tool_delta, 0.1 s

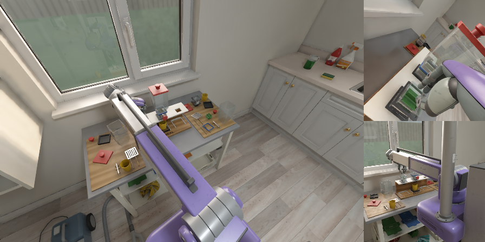R -262 619 701, 4 100 -2, 83 -2 56, 12, tips 15 34 122, 23 61 123, 7 61 123, -8 31 78, -18 32 71. Base. Camera 874, 0 71 71, 100 0 0

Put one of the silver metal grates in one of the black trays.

R500494498501501495501t500499500i500501500m500501500r500500499l500500501 B500500500
